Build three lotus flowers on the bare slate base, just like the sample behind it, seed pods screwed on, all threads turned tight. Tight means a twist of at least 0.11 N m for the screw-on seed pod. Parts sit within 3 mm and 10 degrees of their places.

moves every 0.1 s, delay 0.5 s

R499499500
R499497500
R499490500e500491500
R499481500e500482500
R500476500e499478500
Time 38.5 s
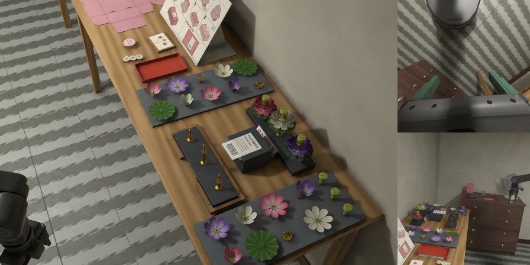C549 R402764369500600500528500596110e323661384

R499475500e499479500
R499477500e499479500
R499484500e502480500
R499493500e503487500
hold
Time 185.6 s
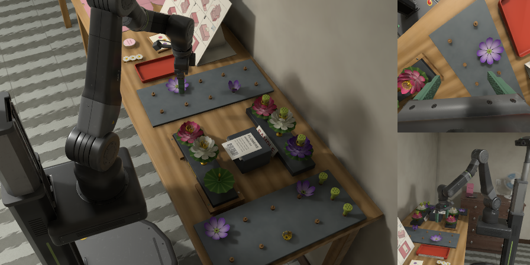C549 R489779554500600499506501600104e449655499

R497516507
R500507502
hold
R500499499500500500500
hold
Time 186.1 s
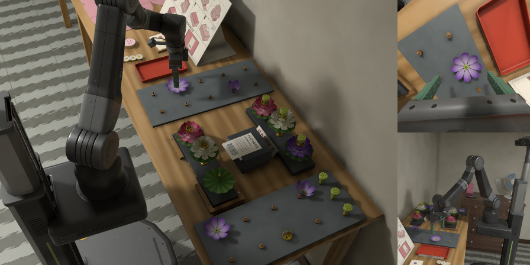C549 R483793574500600500500500600104e449666518

R499501499
R500507499
R500513498
R501517498
R500519498
R500515499
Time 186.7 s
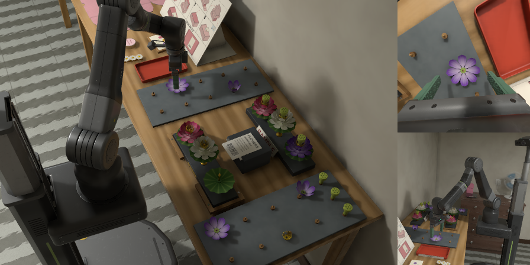C549 R483796575500600500499500600104e449669521

R500510499
R500504499
hold
hold
hold
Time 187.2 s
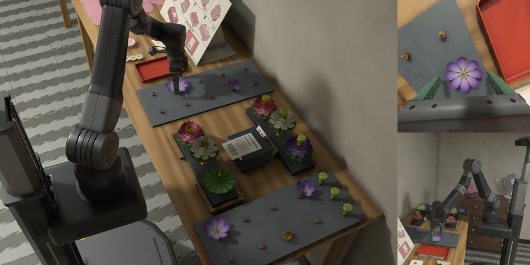C549 R483802575500600500499500600104e450673525

hold
hold
R500499498
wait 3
R499499499500500500480
hold
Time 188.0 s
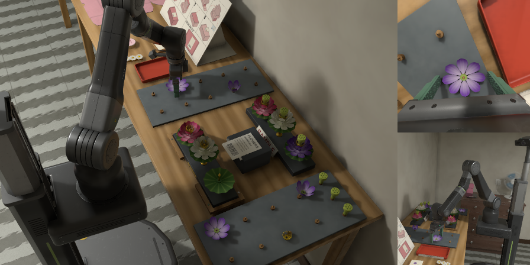C549 R483806575500600500499500600104e451675527

hold
hold
hold
R500499499
hold
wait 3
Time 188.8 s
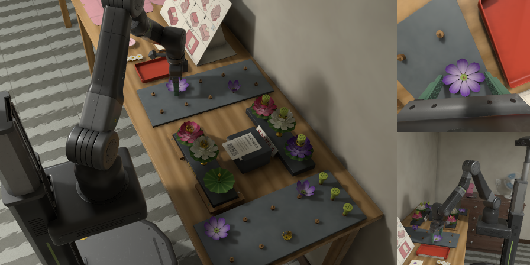C549 R483806574500600500499500600090e451675527

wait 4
R500499499500500500497
R500499499500500500496
R500499499500500500509
hold
hold
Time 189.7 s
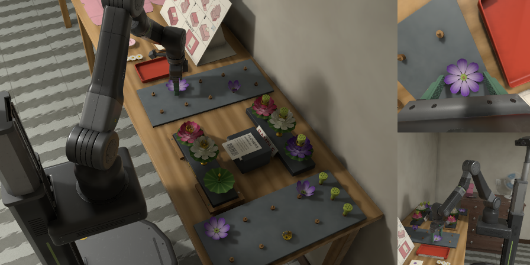C549 R483806574500600500499500600084e451675527

hold
hold
hold
hold
hold
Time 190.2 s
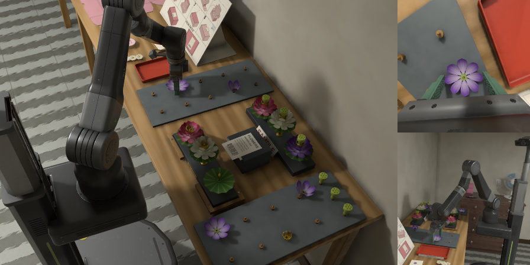C549 R483806574500600500499500600083e451675527

hold
R500491498
R501483496
R504478485500503500500
R507477472500505500500
R510476462500506500500
R513476456500508500500
R514477453500508500500
R514478452500508500500
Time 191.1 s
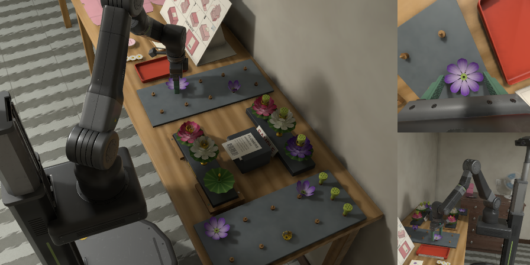C549 R483803574500600500499500600084e450672524

R514480452500508500500
R514481452499508500500
R514482451499508500500
R514483451500508500500
R514483451500507500500
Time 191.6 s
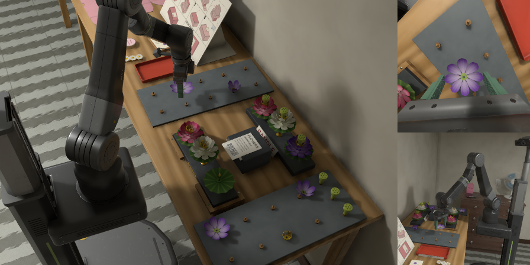C549 R490790554500600500512500599083e452660508

R515484450499507500500
R515485450499508499500
R515487450499508499500
R515488450499508500500
R516490449500508500500
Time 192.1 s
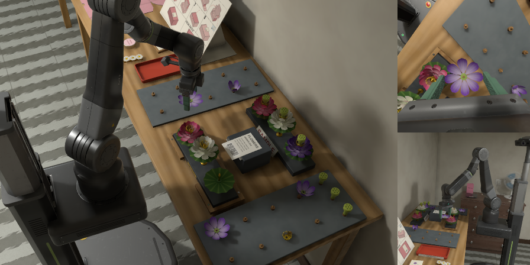C549 R498780527500600501527499596083e452651488

R516491449500508500500
R515493449499508500500
R516496449499507500500
R516500449499507500500
R516506449499508499500
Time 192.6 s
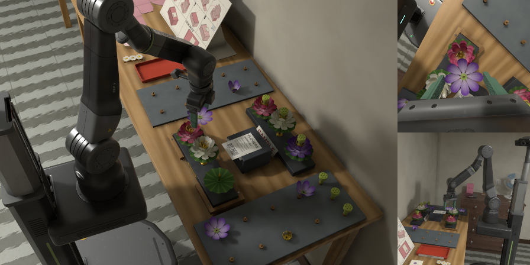C549 R506772500500600500541500591083e450646472

R515513452499508499500
R512522461499507500500
R509528473499506500500
R505526485499504500500
R502518494
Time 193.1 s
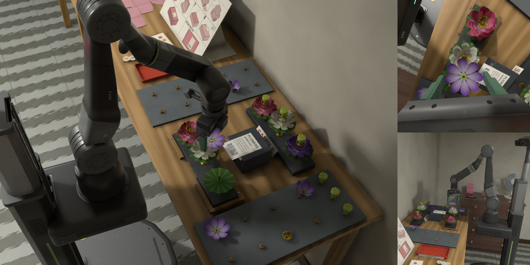C549 R515770472499600501554499584083e451645462

R500509499
hold
hold
hold
hold
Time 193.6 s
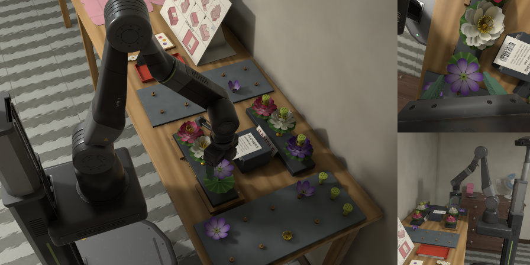C549 R520781454500600501564500577083e465649460

hold
R499500501
hold
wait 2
R500502500
R500505500
